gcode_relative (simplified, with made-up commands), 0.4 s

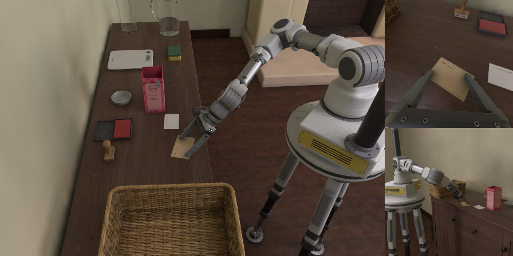R 431 289 815, 36 55 -76, 83 -55 0, 80. Camera -111 884 1686, 46 -55 -70, -76 -65 0

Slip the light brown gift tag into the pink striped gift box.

G91 G1 X-10.8 Y-26.3 Z0.2 A0.0 B0.1 C-16.7 S80.0
